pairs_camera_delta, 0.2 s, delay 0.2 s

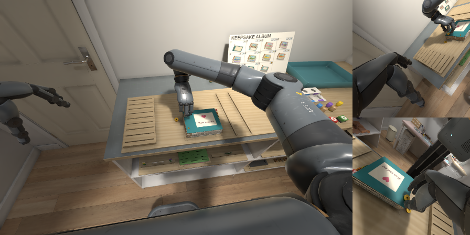R 49 -36 632, 0 61 79, 15 78 -60, 28, tips 17 24 124, 26 69 125, 6 69 125, -13 40 66. L -336 4 335, -1 62 79, -21 77 -60, 96, tips 17 13 122, 29 -106 123, 6 -107 125, -18 -107 121. Base. Head -8 52. Camera 573, 0 -62 -79

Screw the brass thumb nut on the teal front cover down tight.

R: position x=+0 y=+10 z=+11 grip=-1 thumb thumb_x=+0 thumb_y=+0 thumb_z=+0 index index_x=+0 index_y=+0 index_z=+1 middle middle_x=+0 middle_y=+0 middle_z=+0 ring ring_x=+0 ring_y=+0 ring_z=+0 | L: position x=+0 y=+0 z=+0 thumb thumb_x=+0 thumb_y=+0 thumb_z=+0 index index_x=+0 index_y=+0 index_z=+0 middle middle_x=+0 middle_y=+0 middle_z=+0 ring ring_x=+0 ring_y=+0 ring_z=+0
